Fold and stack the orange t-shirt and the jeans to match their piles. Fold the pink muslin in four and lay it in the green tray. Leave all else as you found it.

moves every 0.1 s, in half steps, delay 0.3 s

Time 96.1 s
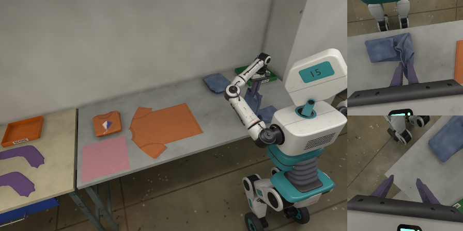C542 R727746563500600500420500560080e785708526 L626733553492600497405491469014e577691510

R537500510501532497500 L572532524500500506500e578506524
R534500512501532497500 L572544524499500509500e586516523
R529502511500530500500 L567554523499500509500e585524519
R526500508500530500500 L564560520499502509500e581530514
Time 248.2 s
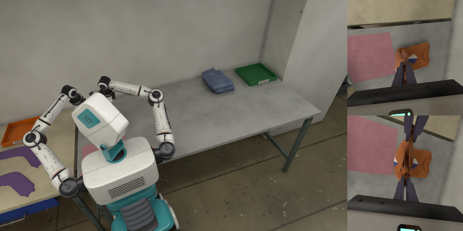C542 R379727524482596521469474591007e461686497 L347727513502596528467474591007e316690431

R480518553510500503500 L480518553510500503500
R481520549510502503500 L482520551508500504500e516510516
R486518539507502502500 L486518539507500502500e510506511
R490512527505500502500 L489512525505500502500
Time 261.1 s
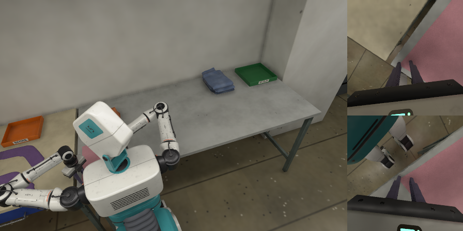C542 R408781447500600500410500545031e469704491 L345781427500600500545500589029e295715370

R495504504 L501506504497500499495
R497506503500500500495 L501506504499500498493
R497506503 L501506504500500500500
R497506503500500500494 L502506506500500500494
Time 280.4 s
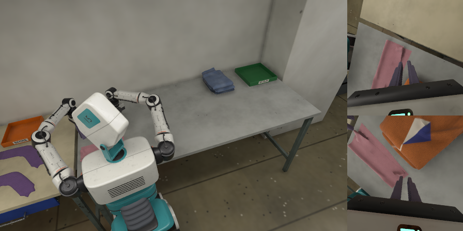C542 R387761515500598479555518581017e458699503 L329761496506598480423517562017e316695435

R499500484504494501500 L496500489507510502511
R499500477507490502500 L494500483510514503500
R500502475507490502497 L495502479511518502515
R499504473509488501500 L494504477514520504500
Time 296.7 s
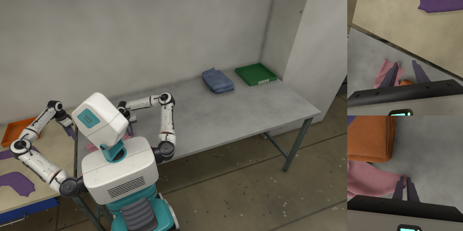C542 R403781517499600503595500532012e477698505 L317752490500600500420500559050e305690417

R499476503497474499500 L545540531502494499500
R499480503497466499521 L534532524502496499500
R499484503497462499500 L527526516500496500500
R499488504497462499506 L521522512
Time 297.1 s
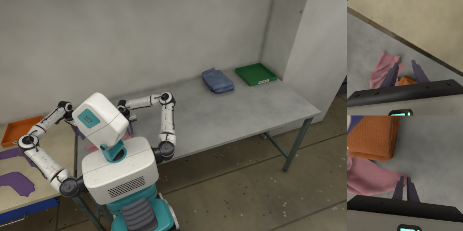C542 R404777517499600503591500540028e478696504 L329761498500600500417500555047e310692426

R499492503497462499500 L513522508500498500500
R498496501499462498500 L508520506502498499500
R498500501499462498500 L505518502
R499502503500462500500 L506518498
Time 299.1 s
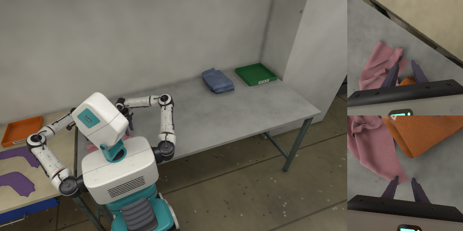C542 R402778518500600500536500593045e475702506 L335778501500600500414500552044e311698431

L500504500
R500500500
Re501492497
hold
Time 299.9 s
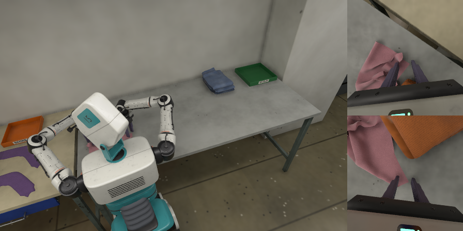C542 R402781519500600500536500593043e475702506 L335781501500600500414500552044e311700431

R500506500 L500506500
R500508500 L500508500
R500508500500500500496 L500510500500500500494
R499508498
R499508496502500499491 L501508497500500500490
R497508499 L503508497
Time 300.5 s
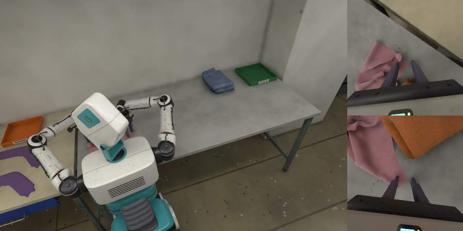C542 R402781519500600500536500593043e475702506 L335781501500600500414500552044e311700431

R497508499500500500496 L501508497501500502496
R497508497 L503508497
R499508496502500499496 L503508497500500500495
R498506494 L503510497
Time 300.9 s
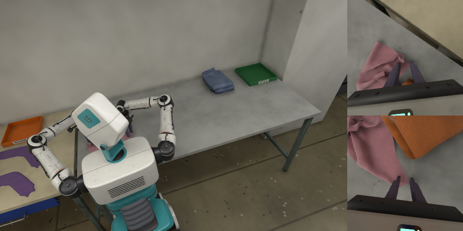C542 R401781518500600500536500593034e475702506 L336781501500600500414500552034e311700431

R497506497500500500495 L501510497500500500496
R496508495 L503510497
R497506497501500497496 L503510497499500503495
R496506495 L505508496
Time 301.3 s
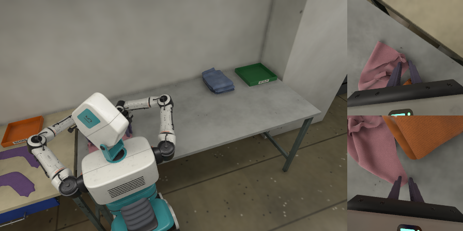C542 R401781517499600500536500593021e474702506 L337781500501600500414501552021e310700431

R497508497500500500495 L503508497500500500496
R498508494 L503508497
R498508494500500500494 L503508497500500500494
R496508493500500500494 L507508496500500500494
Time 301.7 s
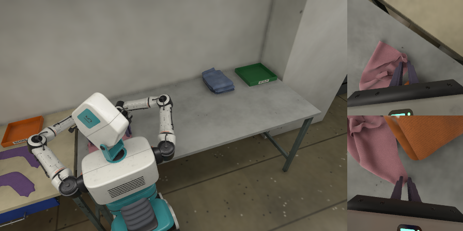C542 R400781516500600500537500593017e473702506 L338781500500600500414500552016e311700431

R496508493 L507508496
R496506493 L505508496500500500495
L503508497
hold
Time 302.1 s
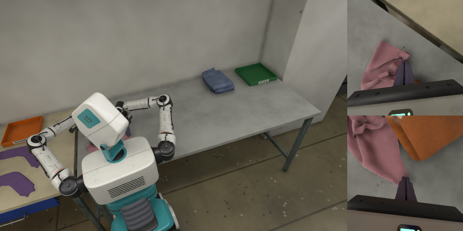C542 R399781515500600500537500593002e473702506 L339781499500600500414500552002e311699431

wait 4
R499502498 L501504497
R499496498500498500500 L501498497
R501486497 L499490498500502500500
R501478497500498500500 L499482498
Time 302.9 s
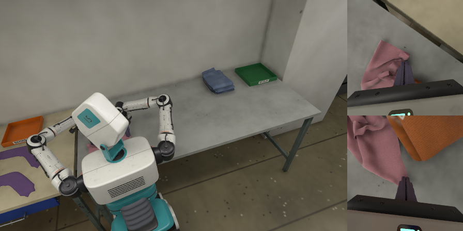C542 R399781514500600500537500593002e473702506 L339781499500600500414500552002e310699431

R501478497500496500500 L499478496500504500500
R504480499500492500500 L499480496500508500500
R504480499500492500500 L499482496500508500500
R503480497500494500500 L501482496500508500500
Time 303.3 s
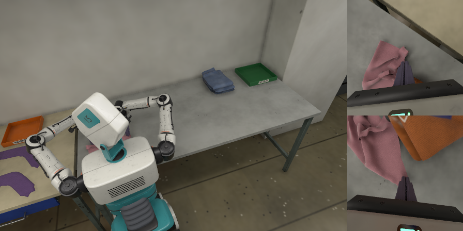C542 R399777514500600500535500594002e474700505 L339778498500600500415500553002e310698430

R503480497500494500500 L500480494500508500500
R503482497500492500500 L500480494500508500500
R503482497499492498500 L500482494500508500500
R505484496499494498500 L500484494498508501500
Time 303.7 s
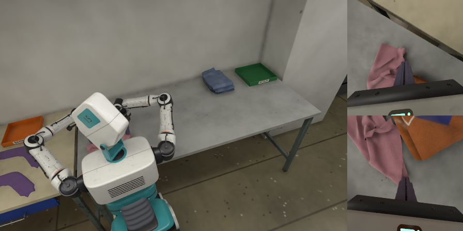C542 R400773513500600500529500596002e475698505 L339774497500600500419500559002e309697428

R504488499500496500500 L500488494498506501500
R504492499500496500500 L501492496500504500500
L501496497
L500498500
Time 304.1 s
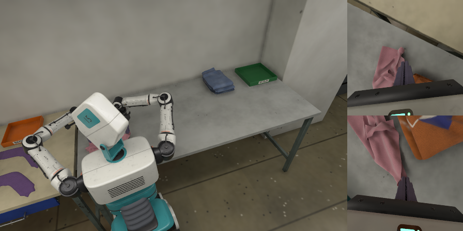C542 R401769513500600500525500597002e476697505 L339770495500600500422500563002e309695427

hold
hold
hold
hold
hold
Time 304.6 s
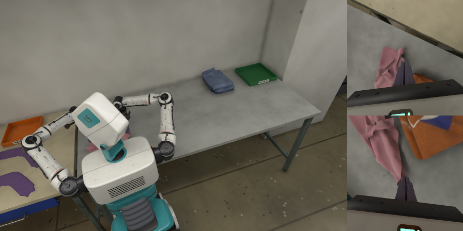C542 R401769512500600500524500597002e476697505 L339769495500600500423500564002e309695427

hold
R504480501503494501500 L502480499503506501500
R509456501504486501500 L505456496503514501500e505476490
R513432502504480501500 L508432493505520502500e507464485
R515418501504476501500 L510418492505524502500
R517410500507476502500 L512412492505526502500
R518412498508476499500 L512412492506524504500
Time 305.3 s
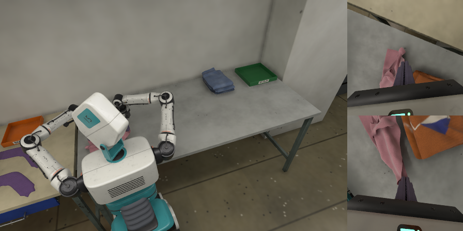C542 R403760513499600502515498599002e478694503 L340761495499600503429498570002e310691424

R520412497508478499500e514462480 L511412490506522506500e514464485
R518412498508480499500e514460478 L511412490506520506500e516462484
R518412496508482499500 L511412490506518504500e517464488
R516412497508482499500 L510412492506518504500e519466489
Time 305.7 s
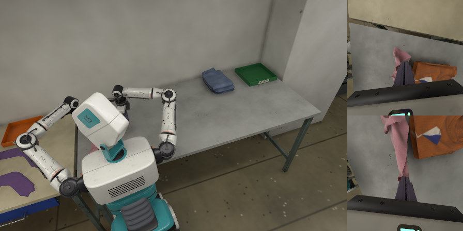C542 R406741512497600508497492600002e482686499 L343741493498600508443492582002e311684421

R516412499508482499500 L511412494506518506500e522468490
R515412499510484499500e502458470 L509410495509516508500e524468490
R513410500513488500500e503448459 L507410496509514508500e526466489
R513414500513488500500e505444452 L507412496511512507500
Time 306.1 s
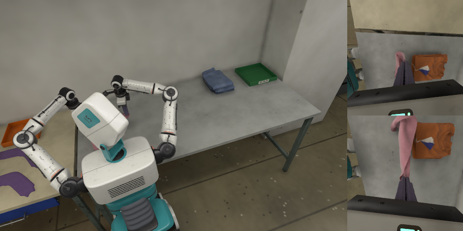C542 R409724512495599513484487598002e484680496 L346724491496599513454487588002e314678418

R509432501511490501500e503458461 L506430498509508508500
R505454502508494499500e501472472 L503454501506506506500
R503478503e499484484 L499478503
R501494502502500499500
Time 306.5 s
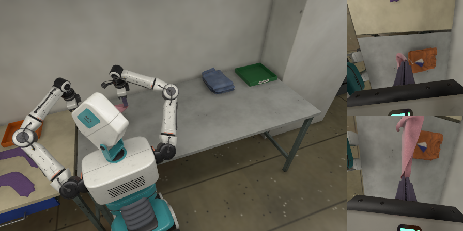C542 R412703511492597521474477594002e485668486 L348703490493597522465477591002e320670416

hold
hold
hold
hold
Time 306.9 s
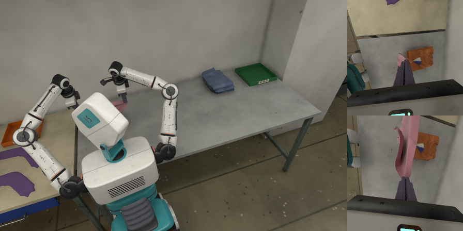C542 R412700511492597523472476593002e485666484 L348700490492597523467476591002e322669415

hold
hold
hold
hold
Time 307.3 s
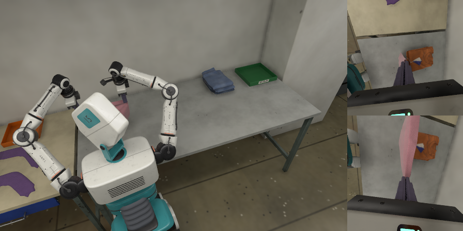C542 R412700511492597523473476593002e485666484 L348700490492597523467476591002e322668415

hold
hold
hold
hold
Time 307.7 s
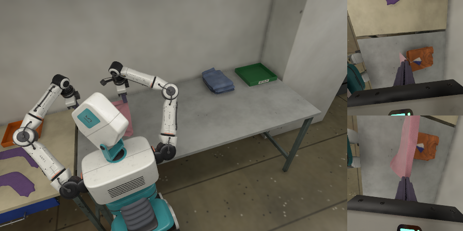C542 R412700511492597523473476593002e485666484 L348700490492597523467476591002e322668415

hold
hold
hold
hold
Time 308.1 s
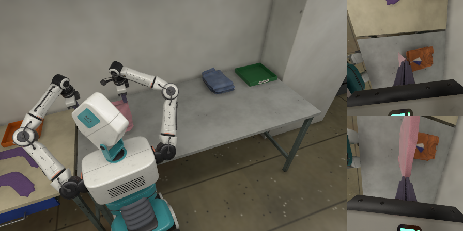C542 R412700511492597523473476593002e485666484 L348700490492597523467476591002e322668415

hold
hold
hold
hold
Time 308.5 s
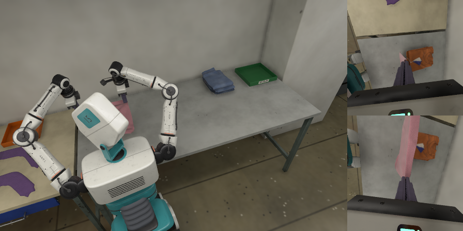C542 R412700511492597523473476593002e485666484 L348700490492597523467476591002e322668415

hold
hold
hold
hold
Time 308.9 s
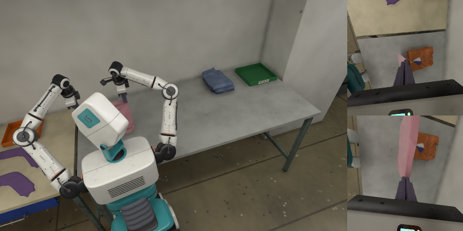C542 R412700511492597523473476593002e485666484 L348700490492597523467476591002e322668415

hold
hold
hold
hold
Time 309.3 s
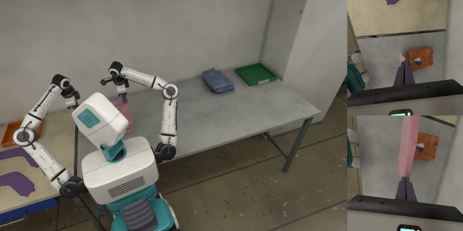C542 R412700511492597523473476593002e485666484 L348700490492597523467476591002e322668415

hold
hold
hold
hold
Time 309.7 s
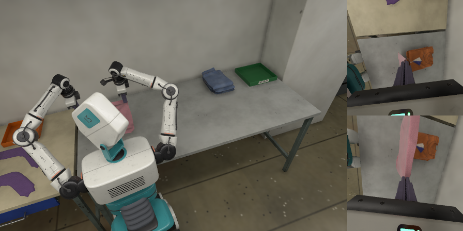C542 R412700511492597523473476593002e485666484 L348700490492597523467476591002e322668415

hold
hold
hold
hold
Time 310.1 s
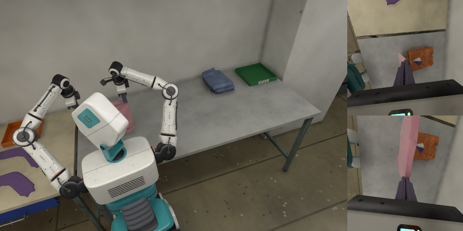C542 R412700511492597523473476593002e485666484 L348700490492597523467476591002e322668415

hold
hold
hold
hold
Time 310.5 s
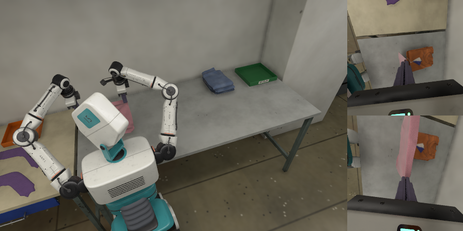C542 R412700511492597523473476593002e485666484 L348700490492597523467476591002e322668415

hold
hold
hold
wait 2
R501504504 L497504503
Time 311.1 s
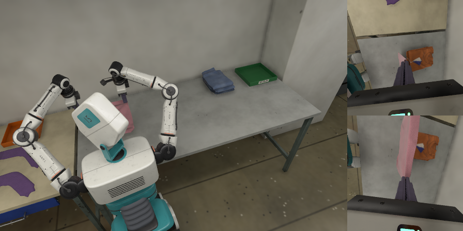C542 R412700511492597523473476593002e485666484 L348700490492597523467476591002e322668415

R498514513 L495512510
R496526525 L491522518
R495540529 L490536520
R496550525499502498500 L491548516
R498556511499502496500 L493554504498498501500
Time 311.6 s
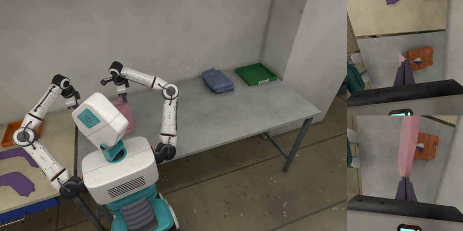C542 R412701513492597523473476593002e485667485 L348702491492597523467476591002e321669416

R501558497497502497500 L497558492496498499500
R507554483495502498500 L502554482493498498500
R512550473492500496500 L505550473490498497500e482512491
R515546463490500497500 L510544461490500497500e482508485
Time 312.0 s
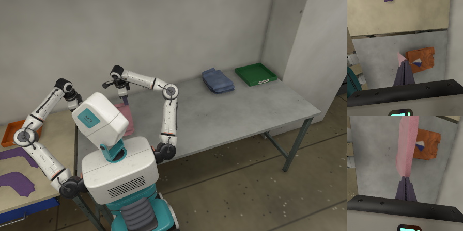C542 R411712516493597522473477593002e486671489 L347712494493597522466477591002e317674417

R517542456490502497500 L512540454491500499500e481508481
R516542454492502496500 L512540454491498499500
R515544457492500496500 L511544458490498497500
R515546459490500497500e515508501 L512546460490500497500
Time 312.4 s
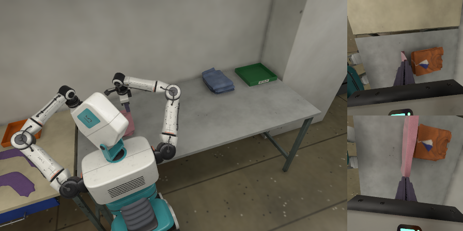C542 R413721511494598517472482594002e489674490 L349720488495598517466482592002e314676415

R514546461490502497500 L512548460491500499500
R514546461492502496500 L511548458489498499500
R514548461490500497500 L510548461489498498500
R514550461490500495500 L510548461489500498500e487512492
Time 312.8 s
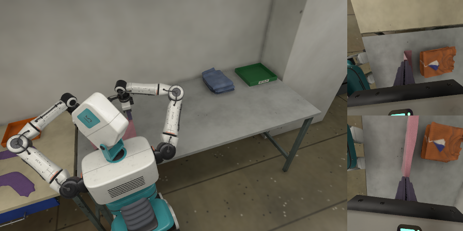C542 R416729502496599512472487595002e493675490 L352729479497599512466488593002e310678412

R514550461490500495500 L512548460489500498500e489510491
R513550464490500495500 L510550463490500497500e488514496
R512550468488502496500 L508550468489498498500
R509542476490502497500 L505542477489498498500
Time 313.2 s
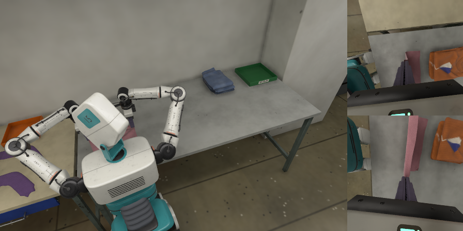C542 R419740492499600505472495596002e495679492 L355740469498600504465495594002e306682410

R505530484493500498500 L506530485
R503516490 L504516492497500499500
hold
R500502500
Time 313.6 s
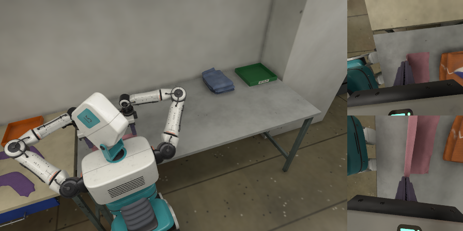C542 R421749487501600499472501596002e496681494 L357749464500600498465502594002e305684411

hold
hold
hold
hold
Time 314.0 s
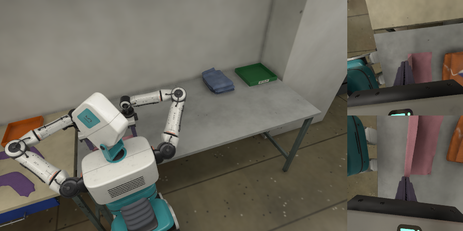C542 R421751486501600497472503596002e496682494 L357751463501600497465503594002e304685411

hold
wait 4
R499508509497502499500 L497508510497500499500
R498516520 L495516521496498499500
R493526530497504499500 L491526530496496499500
